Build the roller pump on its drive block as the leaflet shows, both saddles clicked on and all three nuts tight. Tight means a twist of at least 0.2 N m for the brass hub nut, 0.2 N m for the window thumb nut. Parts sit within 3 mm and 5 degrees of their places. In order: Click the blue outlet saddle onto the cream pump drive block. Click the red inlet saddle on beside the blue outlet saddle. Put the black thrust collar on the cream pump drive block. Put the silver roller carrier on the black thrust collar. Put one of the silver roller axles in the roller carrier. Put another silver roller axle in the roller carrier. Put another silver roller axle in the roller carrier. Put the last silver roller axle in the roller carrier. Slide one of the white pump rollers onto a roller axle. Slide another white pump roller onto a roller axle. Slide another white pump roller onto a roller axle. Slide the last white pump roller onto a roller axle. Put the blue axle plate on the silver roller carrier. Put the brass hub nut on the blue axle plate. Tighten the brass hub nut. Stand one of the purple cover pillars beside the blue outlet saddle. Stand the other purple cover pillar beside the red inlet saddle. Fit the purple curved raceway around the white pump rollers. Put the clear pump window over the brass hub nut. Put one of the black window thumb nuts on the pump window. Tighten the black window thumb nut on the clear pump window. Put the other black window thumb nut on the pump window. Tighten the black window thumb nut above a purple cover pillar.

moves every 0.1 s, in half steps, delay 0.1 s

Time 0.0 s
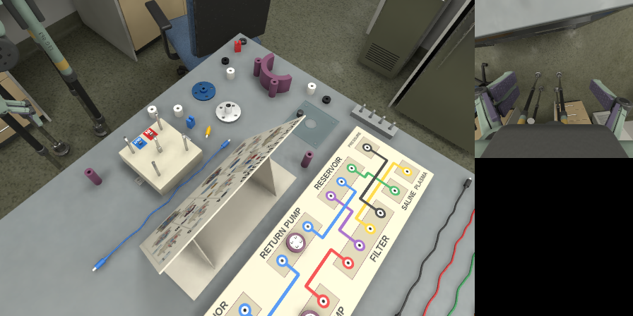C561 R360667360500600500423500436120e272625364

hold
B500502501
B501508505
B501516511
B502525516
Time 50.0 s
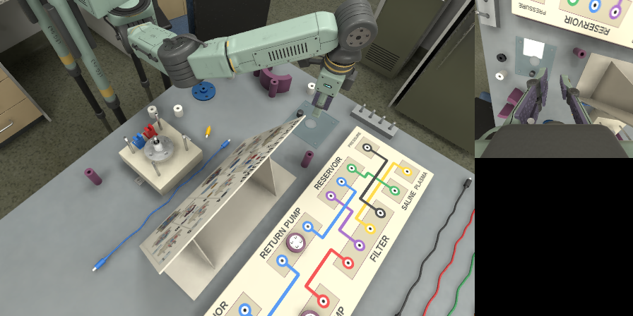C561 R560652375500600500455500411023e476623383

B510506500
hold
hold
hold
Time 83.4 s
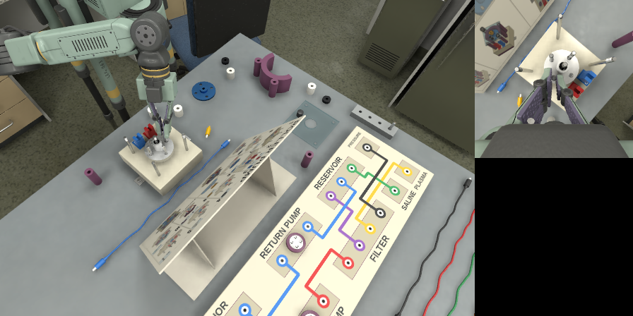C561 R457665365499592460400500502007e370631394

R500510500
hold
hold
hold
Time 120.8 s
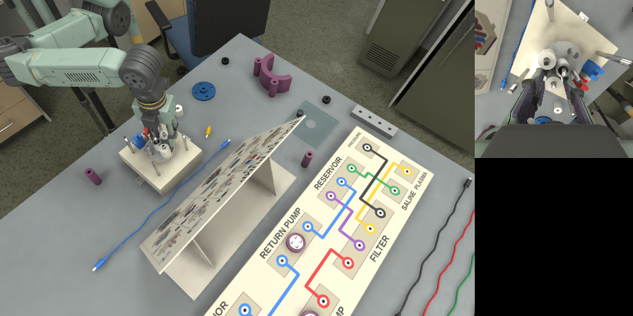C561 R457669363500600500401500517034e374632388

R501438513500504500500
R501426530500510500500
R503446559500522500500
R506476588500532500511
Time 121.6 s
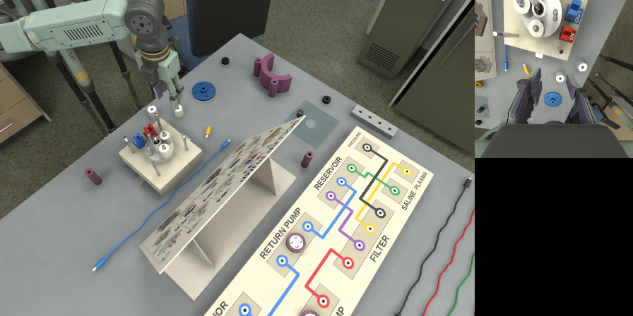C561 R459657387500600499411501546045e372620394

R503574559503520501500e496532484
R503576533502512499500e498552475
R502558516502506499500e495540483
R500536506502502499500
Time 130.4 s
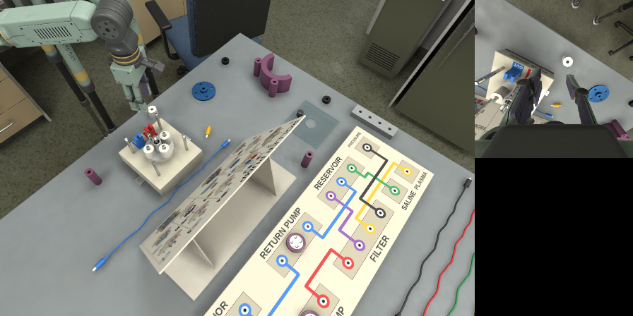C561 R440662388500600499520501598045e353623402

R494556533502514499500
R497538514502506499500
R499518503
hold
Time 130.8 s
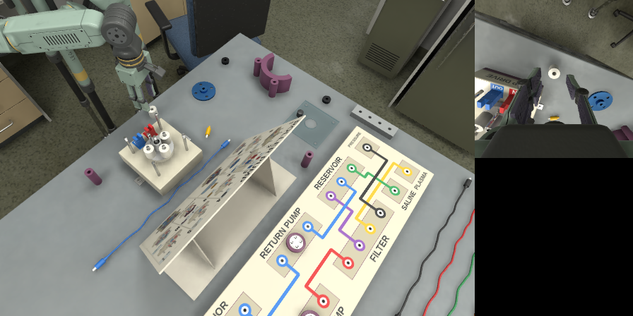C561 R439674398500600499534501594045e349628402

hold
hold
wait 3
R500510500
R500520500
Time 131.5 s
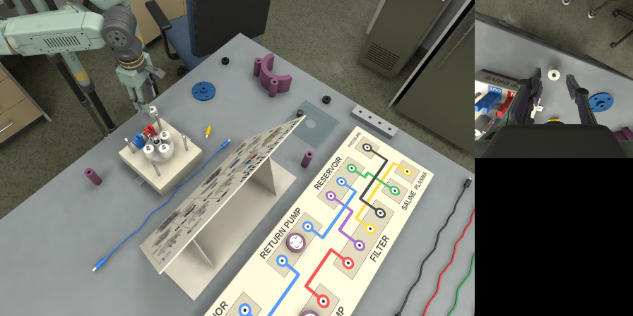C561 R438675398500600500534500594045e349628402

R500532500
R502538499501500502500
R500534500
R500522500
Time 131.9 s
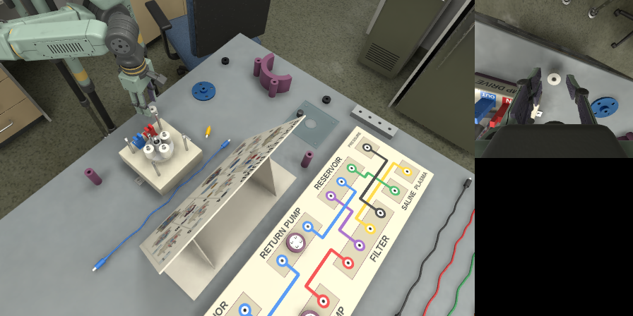C561 R438681398500600500534500594045e349631401

R500508500
hold
hold
R500500500500500500460
R500500500500500500460
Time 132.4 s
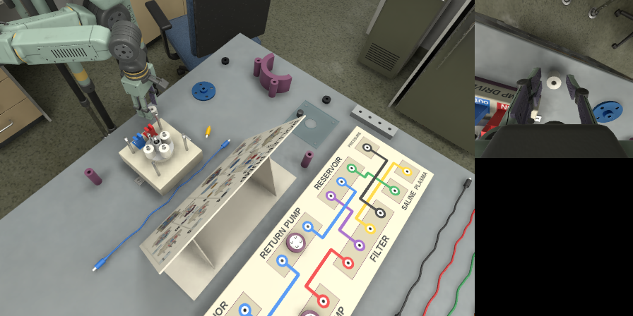C561 R439684398500600500534500594045e349632401

R500500500500500500460
R500500500500500500460
hold
hold
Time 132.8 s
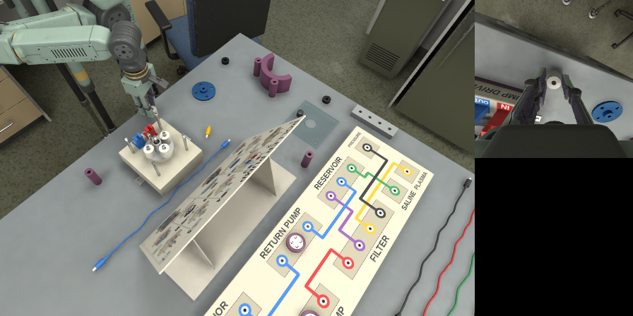C561 R439684398500600500534500594026e349632401

hold
hold
hold
hold
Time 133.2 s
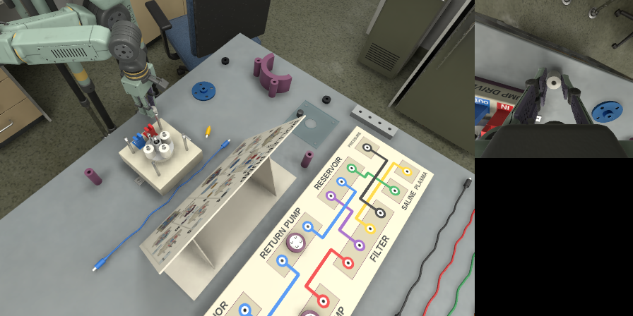C561 R439684398500600500534500594026e349632401

R500482500
R500462500
R500434496500504500500
R502414488500506500500
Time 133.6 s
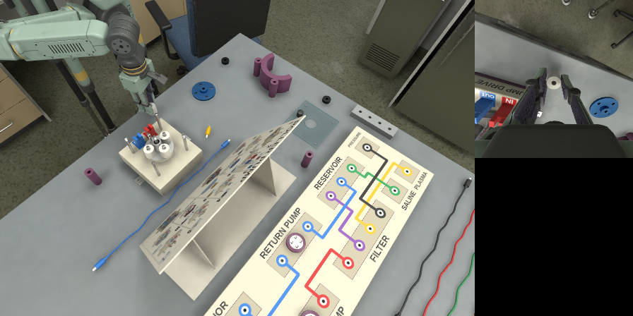C561 R439680398500600500534500594026e349630401

R505402476500512500500
R509408464500518500500e528466499
R513422447500526500500e534486484
R516440435500532500500e541500474
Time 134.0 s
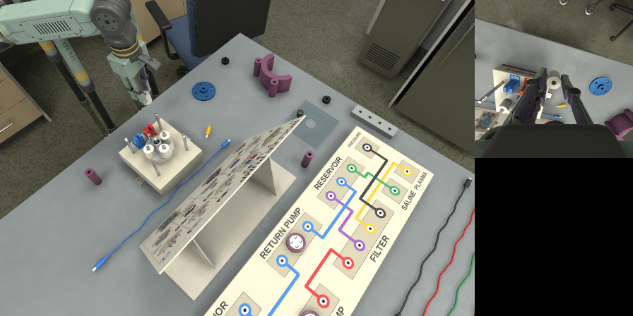C561 R440659392500600500544500590026e353622403

R517460430500536500500e539496479
R517476430498536501500
R516484429498536501500e533490486
R516490429498536501500e535500481
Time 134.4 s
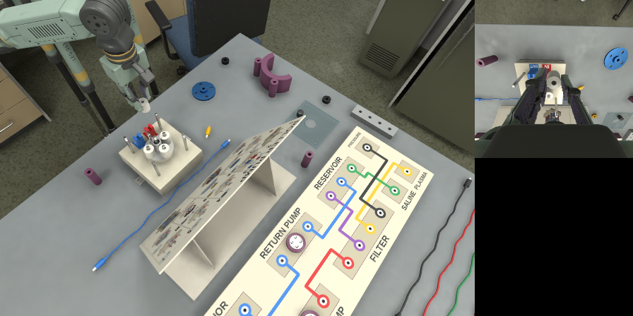C561 R443651377500600501566500575026e360621399

R516502433498532501500
R514514445498528501500
R509520464498518501500
R504522483500510500500
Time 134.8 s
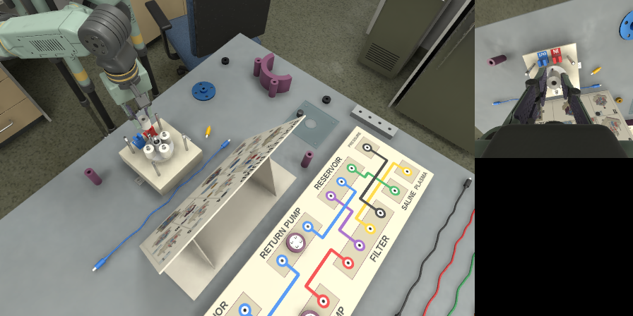C561 R446651365499600501580500560026e367621395

R501516493
hold
hold
hold
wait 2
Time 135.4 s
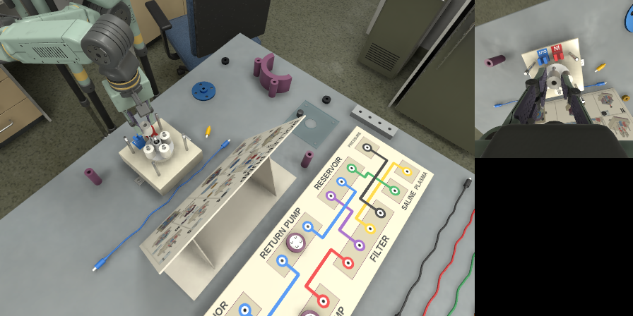C561 R447654363499600501582500557026e368622394

hold
R499508503
R499518503497498499500
R500526500
R500528500
R500538500
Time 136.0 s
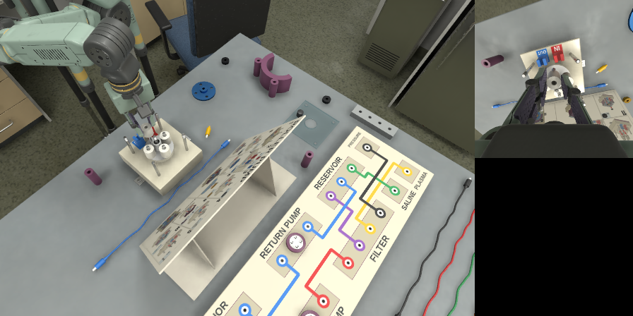C561 R446656363500600500582500557026e366623394

R500544500
R500538500
R500526500
hold
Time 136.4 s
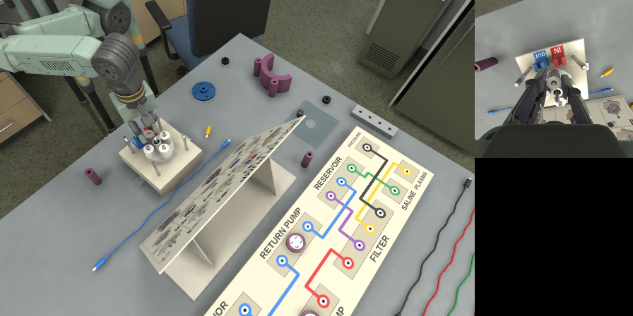C561 R446665363500600500582500557026e365627393

hold
R500502500
hold
R500502500500500500510
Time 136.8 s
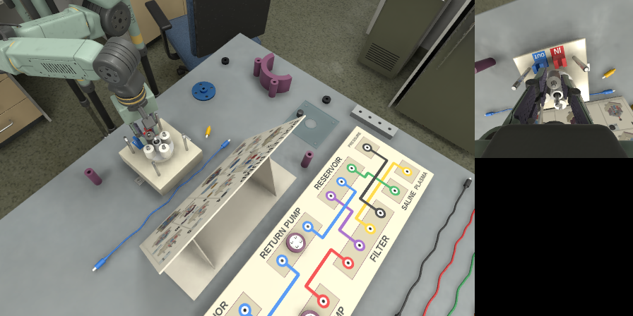C561 R446667363500600500582500557026e364628393

R500502500500500500508
hold
hold
R500498500
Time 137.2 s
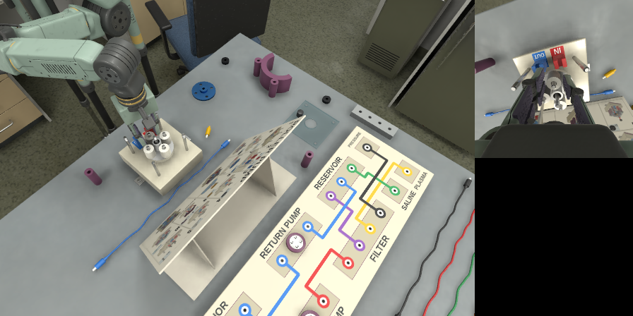C561 R446667363500600500582500557034e364628393

hold
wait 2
R500482500
R502462504
R511442521500492500500
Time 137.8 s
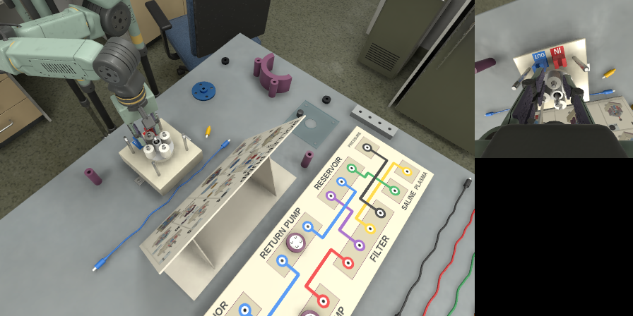C561 R446666363500600500582500557034e364627393

R525440544500484500510
R537460569500476500500
R547488587500470500500
R549512592501468502500
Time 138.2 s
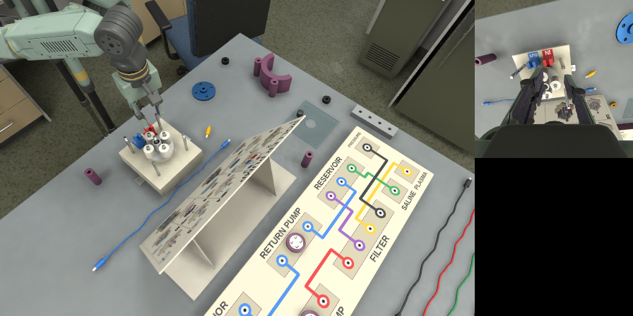C561 R451655372500600499575500566041e368622394

R550522594503466501500
R549526592502466499500
R548528590502468499500
R548528590502468499500
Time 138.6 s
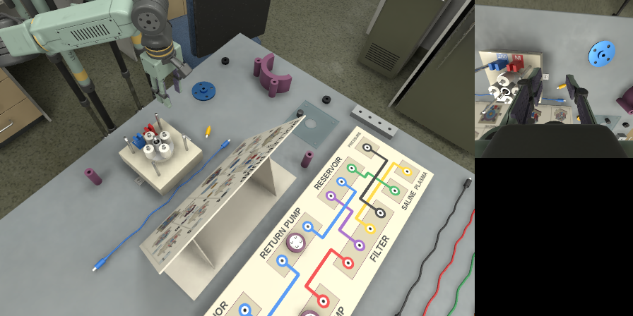C561 R462658392500600499557501582044e375621392

R546532591502468499500
R546538591502468499500
R543546584500470500500
R536554567500476500500
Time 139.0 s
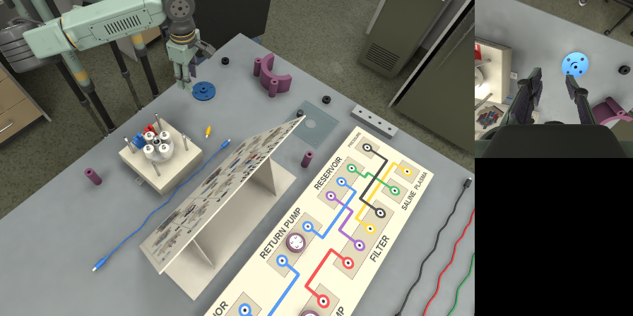C561 R472665411500600500536500593044e386622389

R527558549502482499500
R516550528
R507534512501496497500
R501516502
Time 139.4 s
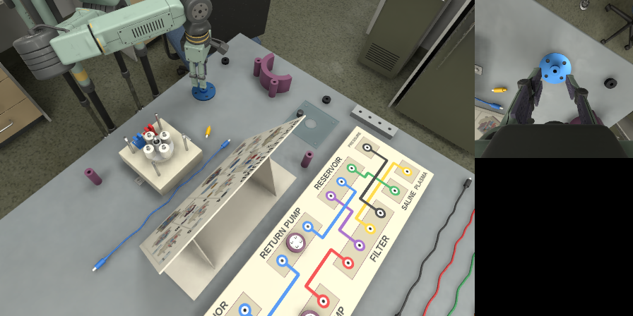C561 R478677422499600500523501597044e396624387

hold
hold
R500500500
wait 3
R502520499
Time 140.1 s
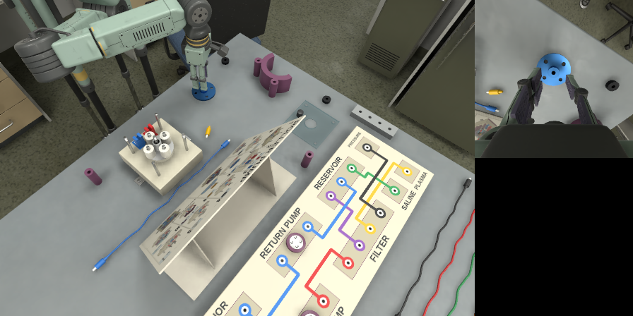C561 R478679423500600500522500597044e395626387

R502538499
R502542499
R500532500
R500518500
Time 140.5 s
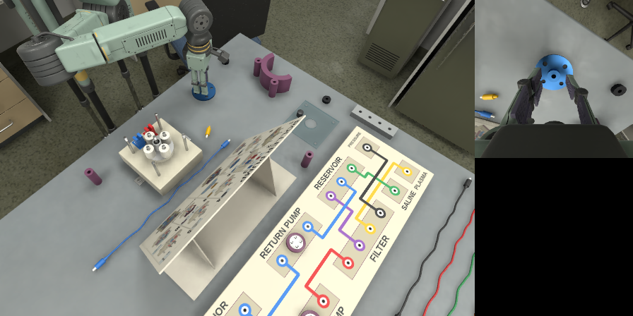C561 R478685422500600500522500597044e396628386

hold
hold
R500500500501502502460
R500500500501502502460
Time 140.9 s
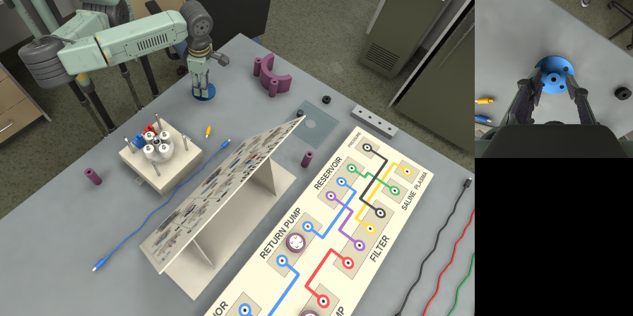C561 R478687422500600500522500597044e396629385

R500500500500500500460
R500500500500500500463
R500500500500500500500
hold
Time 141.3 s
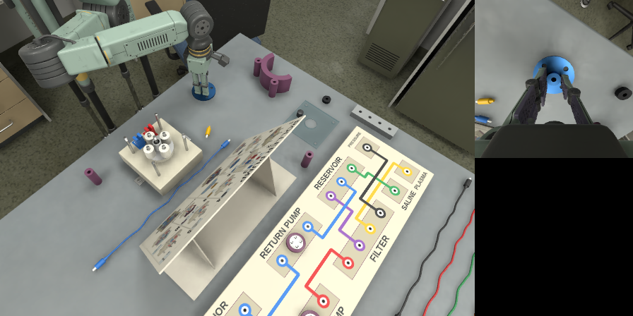C561 R478687422500600500523500597025e396629385

hold
hold
hold
hold
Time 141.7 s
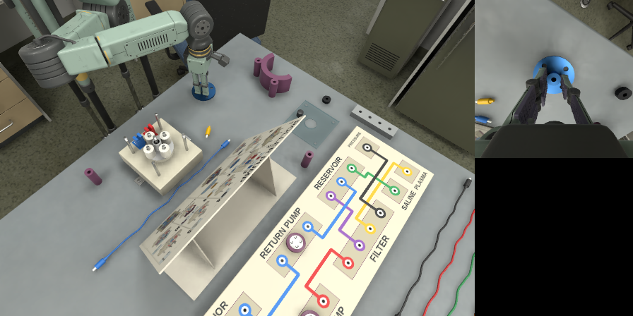C561 R478687422500600500523500597024e396629385

R499480498
R497460493500498500500
R488438470500494500500e478492505
R478428446500488500500
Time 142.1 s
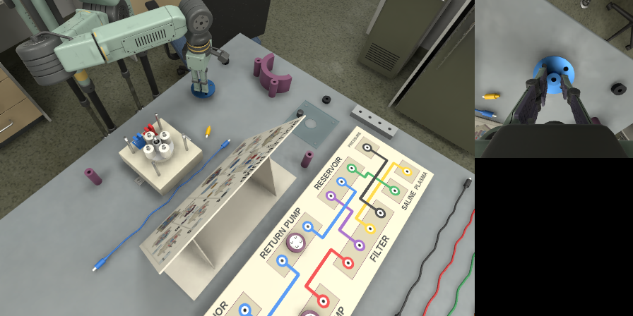C561 R478681421500600500522500598024e395627386

R471430423500486500500
R467440414500484500500
R465446411498482501500
R466448408498482501500
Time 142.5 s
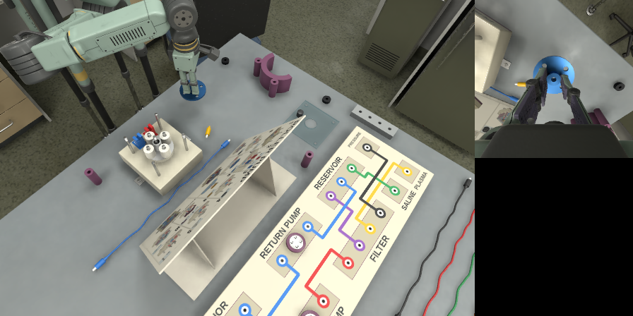C561 R471667405501600501511499599024e386628387

R467450410499482503500e470486510
R464450409498482501500e471472519
R464448407498482501500e476476516
R465452411498482501500
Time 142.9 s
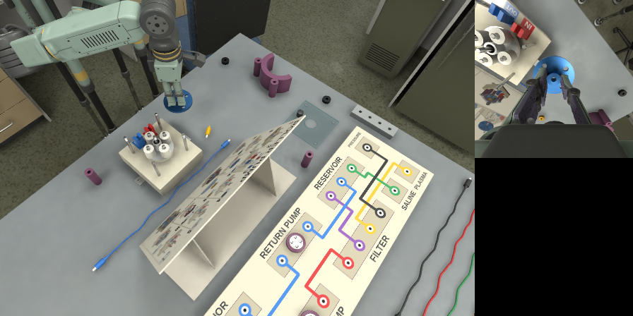C561 R464656385500600500498500600024e379625389

R466454406498480501500
R464462407498480501500e495474513
R467484414498484501500e494478511
R471504423498486501500e494500502
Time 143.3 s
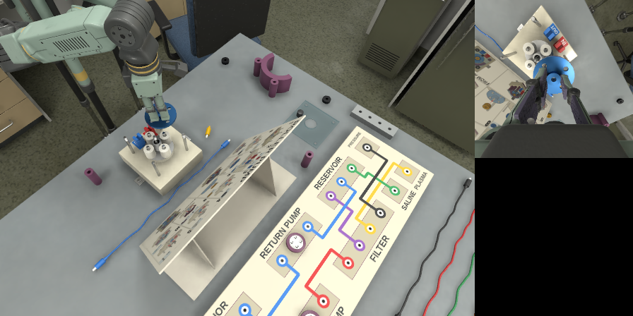C561 R456647366500600500483499599024e377623391

R483524453498490501500
R493528479
R500518496
hold
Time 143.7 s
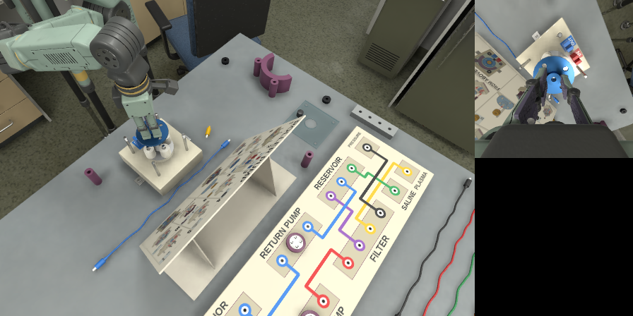C561 R453652357499600500478500598024e376624390

R501500502
hold
hold
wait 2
R500508500
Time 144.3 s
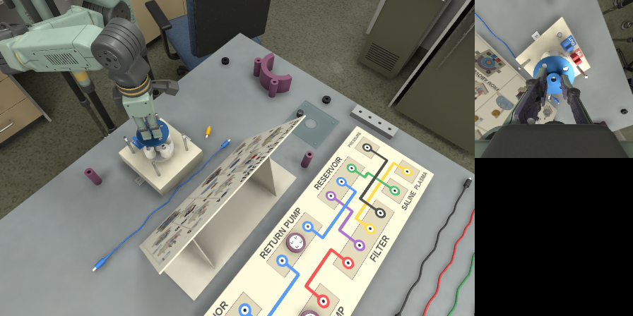C561 R453652357499600500478500598024e376624390

R500518500
R500520500502500499500
R500518500
hold
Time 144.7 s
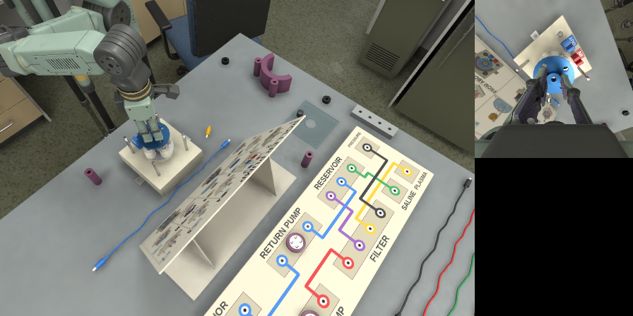C561 R453655357500600500478500598024e375626390

hold
hold
R500512500
R500526500
R500530500
